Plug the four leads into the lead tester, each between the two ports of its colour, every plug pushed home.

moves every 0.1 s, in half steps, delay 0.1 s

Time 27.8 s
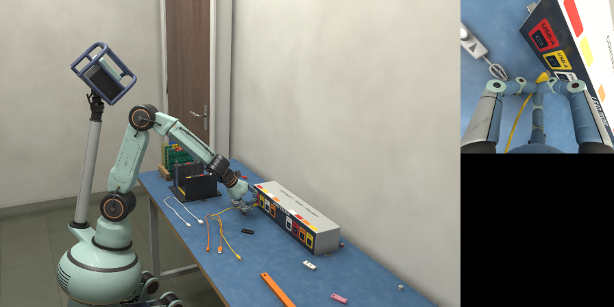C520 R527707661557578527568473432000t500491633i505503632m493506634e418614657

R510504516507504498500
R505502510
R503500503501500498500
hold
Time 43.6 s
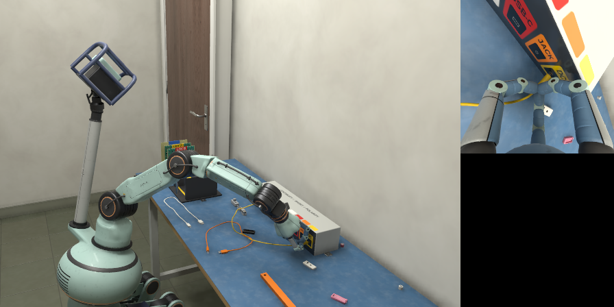C520 R569709588553582520569471434000t500494633i506505631m493507634e462647618

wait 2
R509498505t500520483i479487479m523483473
R513496506t500521481i479487477m524482471
R513498506i478487477
R514500508
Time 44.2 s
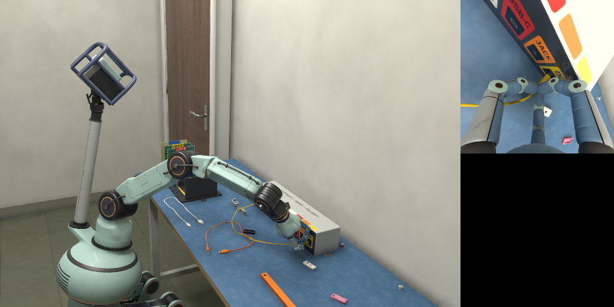C520 R570708588553582520569471434000t500494633i506505631m493507634e462647618

R518502510
R519502512
hold
R512500508
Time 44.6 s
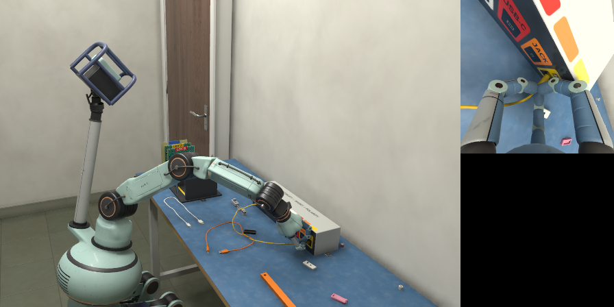C520 R571708588553582520569471434000t500494633i506505631m493507634e463648618

hold
hold
hold
hold
hold
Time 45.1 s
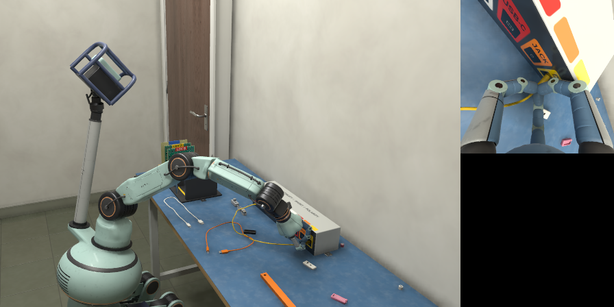C520 R571708588554582520569471434000t500493633i505505631m493507634e463648618

Ri479486477
hold
hold
hold
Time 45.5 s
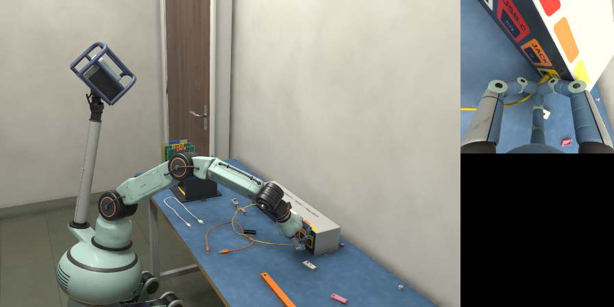C520 R571708588554582520569471434000t500493633i505505631m492507634e463648618

R505500504
R498500501
R498500501
R498500499i479486476
Rm526483470
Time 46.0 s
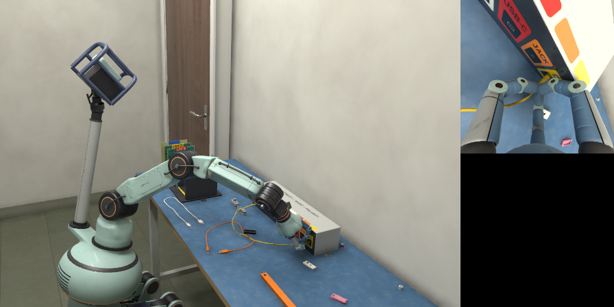C520 R571708589554582521569471434000t500494634i505505631m493507634e462648618

Rt500519484i482488481m522484476
Rt500517486i485489485m520486480
hold
Rt500515488i486490487m518487482
Rt500506493i494495494m509492490
Rt500495498i504501500m498498497
Rt500491499i508503502m494501499
Rt500491499m493501499
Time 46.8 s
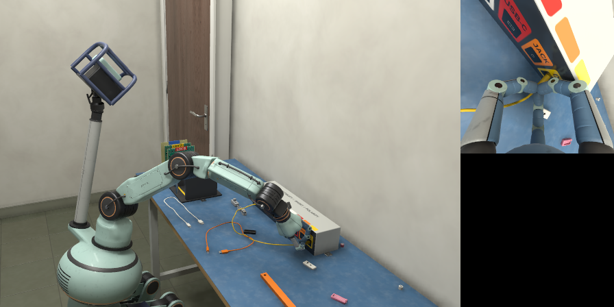C520 R571708588554582520569471434002t500491632i507504630m492507632e462648618

Rt500494501i506503502m494502501
Rt500499500i504502501m498501500
Ri504502501
hold
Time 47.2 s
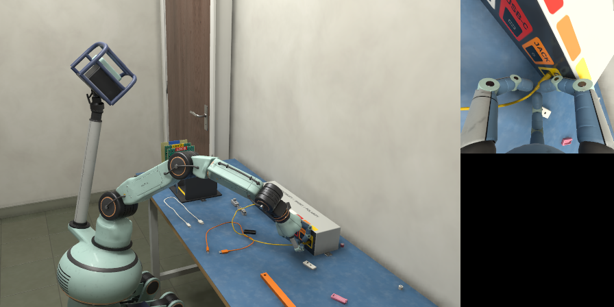C520 R571708588554582521569471434014t500485632i512507632m486508632e462647618

Ri504502501
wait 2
R487478496t500495500i509505501m496502500
R470454489i510505502
R450426479499508502500i505503501m497502500
R438412477499520502500t500499500i499500500
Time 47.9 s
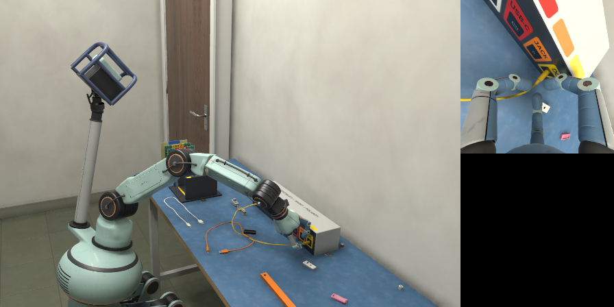C520 R566701586554582520569471433025t500481632i520511633m483509632e457641619

R417424491499542502500i497499499
R399448509501562504500
R397470521501570504500
R408486522499570504500i499499500
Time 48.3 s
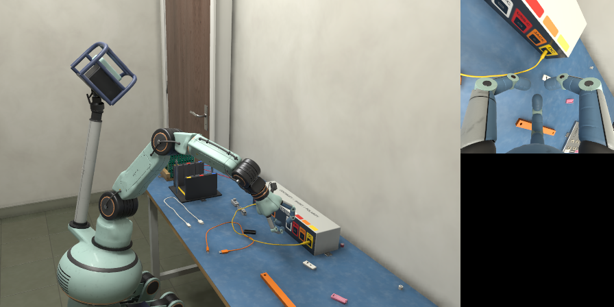C520 R547687585557582500541472413025t500480632i518511632m483510632e438622635

R418494521499566504500
R429496520501560504500
R436498518501558504500
R438500519501556504500
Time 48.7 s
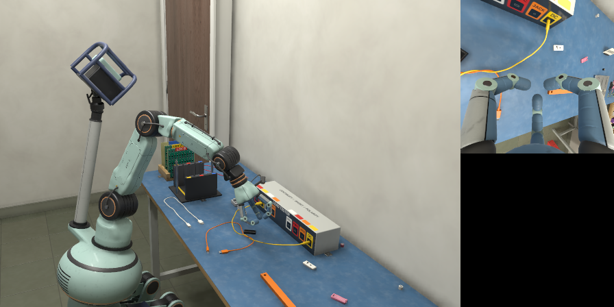C520 R529685588549583475496473404024t500480632i517510632m483510632e424615648

R438500519501556504500
R438500519501558502500
R432502519501562502500
R422508522501566502500
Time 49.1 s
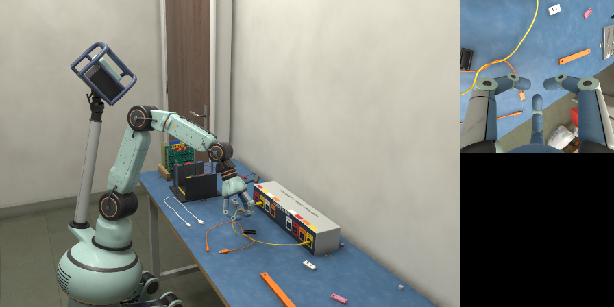C520 R515685592533584458457474414024t500480632i517510632m483510632e417613654

R411516525503570503500
R406530526503572503500
R414558522501562502500
R430580518501546502500
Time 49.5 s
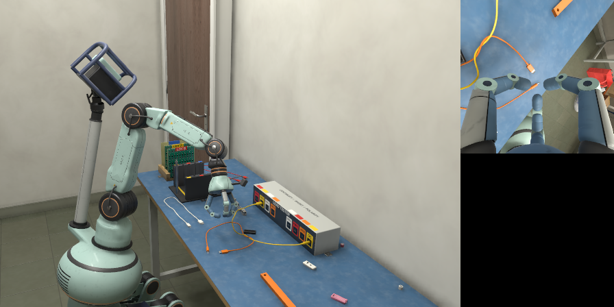C520 R494690596508585449420475445024t500480632i517510632m483510632e412612657

R452576513502524501500
R475560507502508501500
R489534503
R498512501
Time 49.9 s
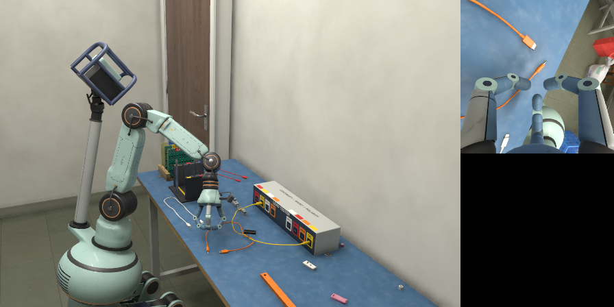C520 R485705598500586449413475458024t500480632i517510632m483510632e413612657

hold
hold
hold
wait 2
R501520482
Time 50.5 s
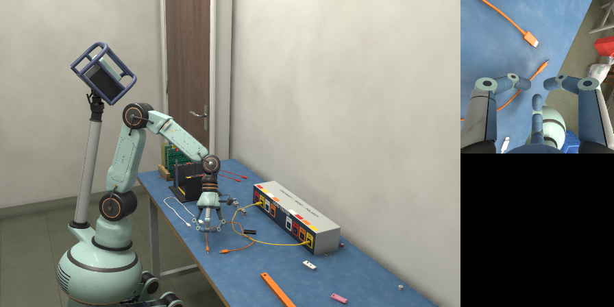C520 R485706598499586449413475458024t500480632i517510632m483510632e413612657

R502538465
R501540463
R499532470498500499500
R499524483
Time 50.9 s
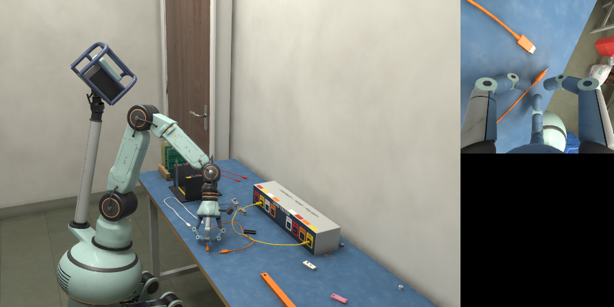C520 R485714591499586449413474458024t500480632i517510632m483510632e419614654

R502518494
R500514500
R499510502
R500506500
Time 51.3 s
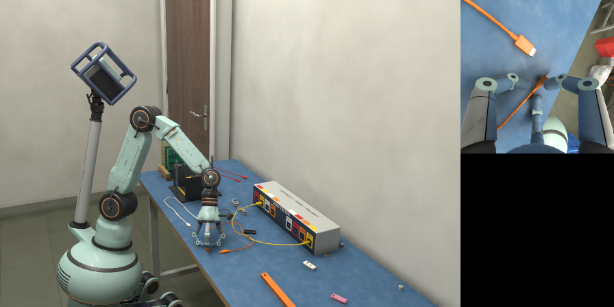C520 R485717590500586448413475458023t500481632i517510632m483510632e421614653

hold
Rt500499501
Rm499499501
Rt500504501i496498500m503497501
hold
Rt500504500i496498500m504497500
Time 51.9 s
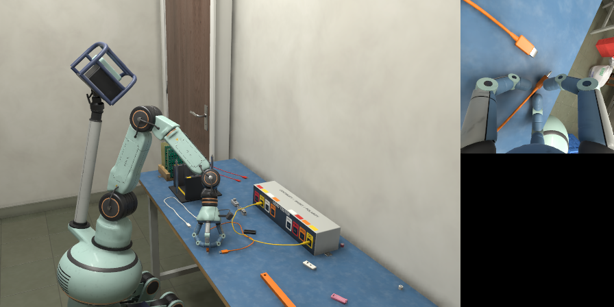C520 R485717591500586449413475458018t500484632i515509633m486509633e421614653

R498504499t500504500i496497500m504497500
Rt500504500i496497500m504497500
Rt500504500i496497500m504497500
Rt500504500i498499500m504497500
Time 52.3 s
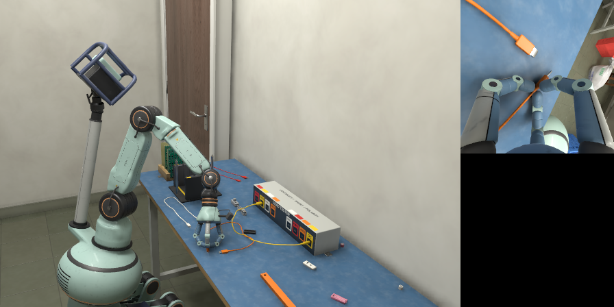C520 R485717590500586449413475458008t500488632i511506633m490506633e421614653

Rt500504500i500501500m504497500
Rt500504500m499500500
Rt500502499i495498498m504497497
Rt500504497i493496496m506496495
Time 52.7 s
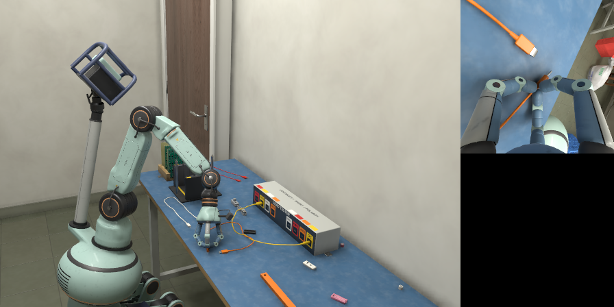C520 R485717591500586448413475458005t500491633i511506632m491506633e421614653

Rt500503497i494496497m506496496
R500504500i495497498
Rt500504497i497498499m507495495
R500504500t500505497i496498498
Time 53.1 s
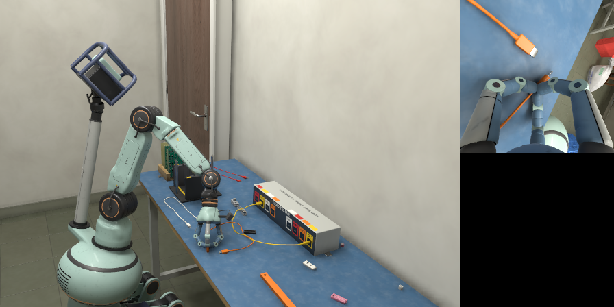C520 R485717591500586448413475458001t500491632i506503630m493506633e421614653

Rm508494494
R500506500t500506496i495497497
Ri494497497m509493493
Rt500507495i493496496m510492492
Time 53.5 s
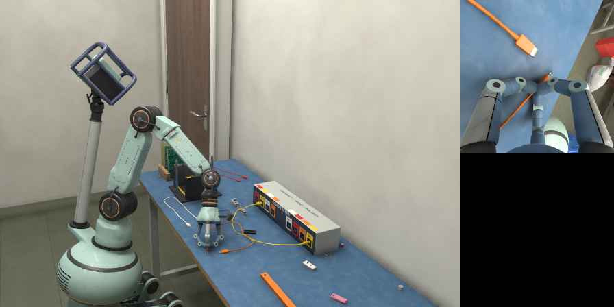C520 R485717591500586448413475458001t500492632i506503630m493506633e421614653

hold
R498502499t500508495i492496495m511491491
R498498499t500509494i491495494m512491490
R500490500
R500478500t500510493i490494492m514490488
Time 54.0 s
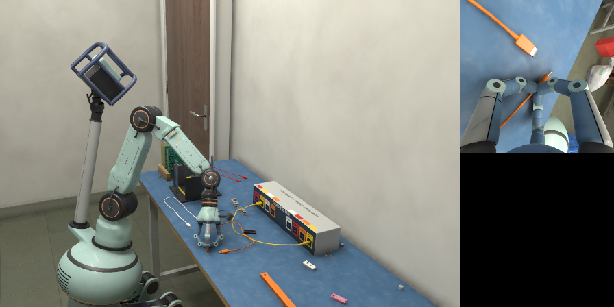C520 R485717591500586448413475458000t500492633i506503630m493506633e421614654

R500468500t500511492i489494491m514490487
R500458500i488494491m515489487
R500448500t500512491i488493490m516489485
R500448500i487493490
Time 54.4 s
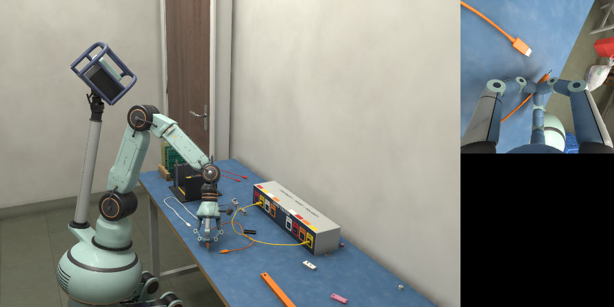C520 R485709591500586448413475458000t500492633i506503631m493506634e416613655

R500456500
R500474500
hold
hold
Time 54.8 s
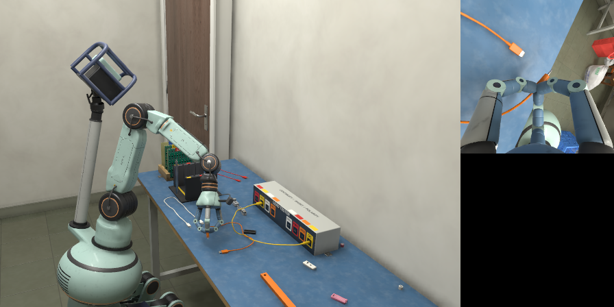C520 R485701591500586448413475458000t500492633i506503631m493506634e414612656

hold
R501496502
R507478519
R512456537499500502500
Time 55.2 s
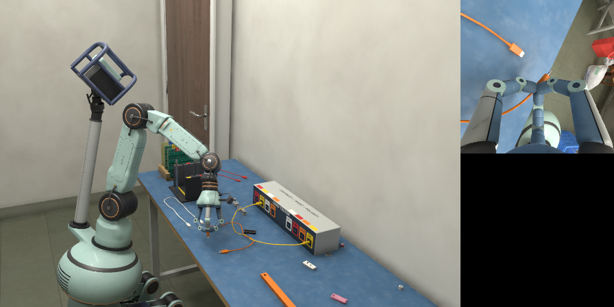C520 R486699592499586448413474458000t500492633i506503631m493506634e413612656

R516436551
R519424556t500513490i486492488m517488484
R518414551t500515488i484491486m519487481
R514408542t500516487i483490484m521486479
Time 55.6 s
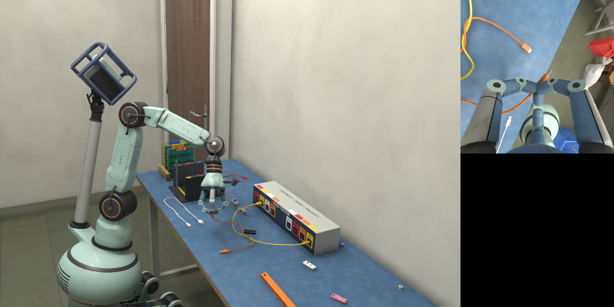C520 R489683604499585448413474459000t500492633i506503631m493506634e408611658

R512404531t500517486i482490482m521485477
R508400521
R507398512
R504398507
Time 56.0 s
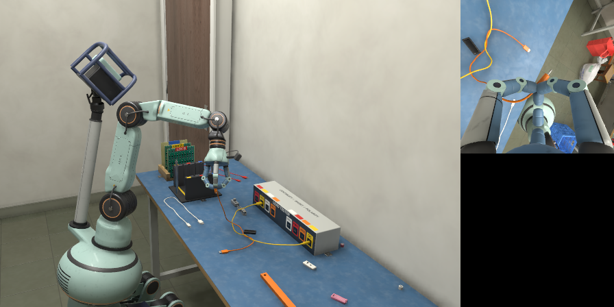C520 R491660609499585448413474458000t500492633i506503631m494506634e407611659

R505398504
R506396502
R507398498
R510400495
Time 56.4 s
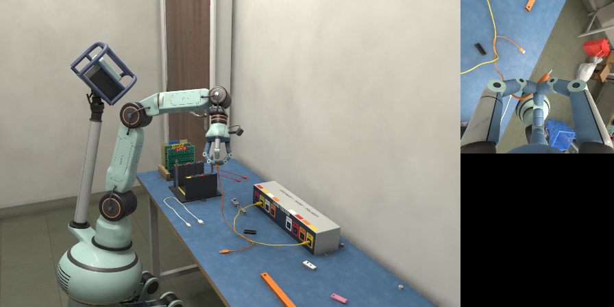C520 R492637610499586448413474458000t500492633i506503631m494506634e413612657

R511400493496498501500
R513398491489492501500
R513402491477484499500
R514404490465474498500
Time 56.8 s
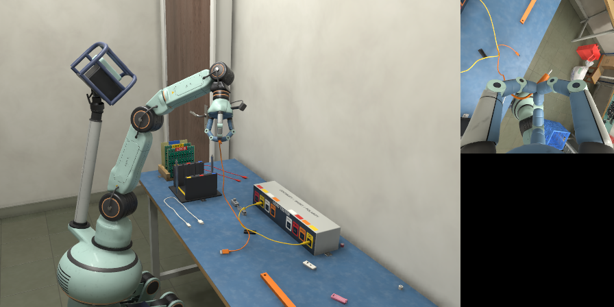C520 R495614608503581441416471455000t500492633i506503631m494506634e423615653

R512404489456468495500
R512404487452466492500
R512406487451464489500
R515406486450464485500
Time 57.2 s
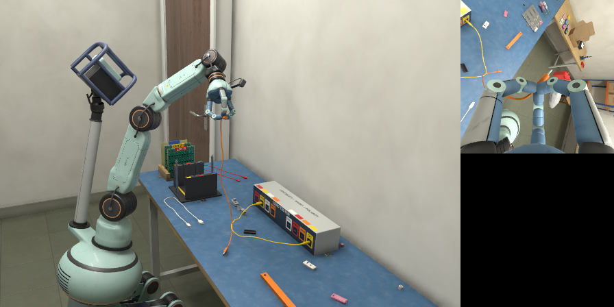C520 R498593605525556421426459447000t500492633i506503631m494506634e416613656

R512406487455466482500
R513406485460468481500
R512422487471476485500
R511440491482484490500
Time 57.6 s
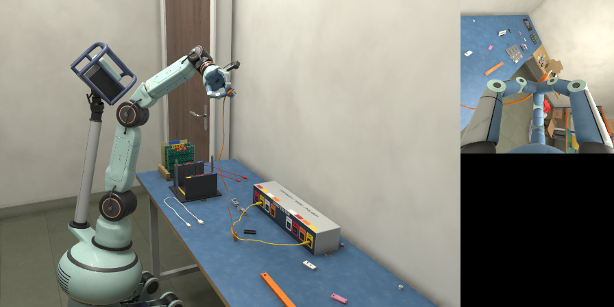C520 R501572602548529417433452444000t500492633i506503631m494506634e406611659

R508468494491492495500
hold
hold
R500500500
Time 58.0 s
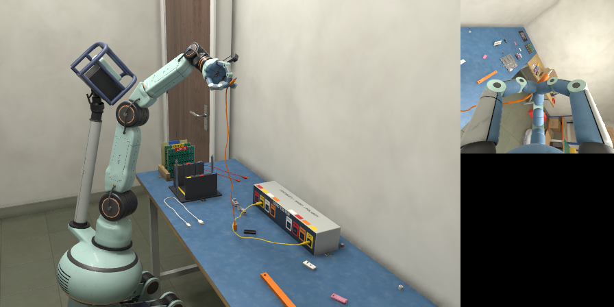C520 R502568601552525418433451444000t500492633i506503631m494506634e406611659

hold
hold
hold
hold
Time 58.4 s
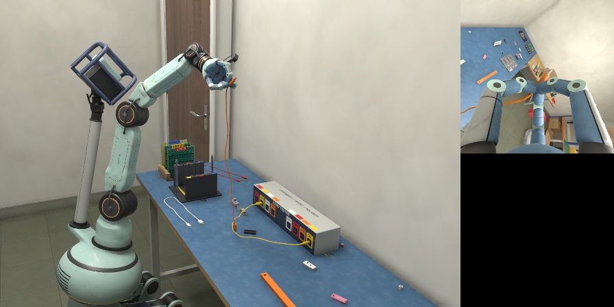C520 R502568601552525418433451444000t500492633i506503631m494506634e406611659

hold
hold
hold
hold
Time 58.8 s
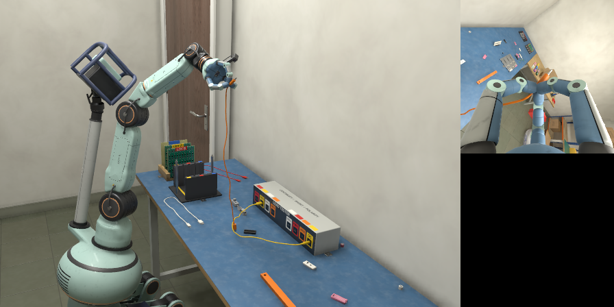C520 R502568601552525418433451444000t500492633i506503631m494506634e406611659

hold
hold
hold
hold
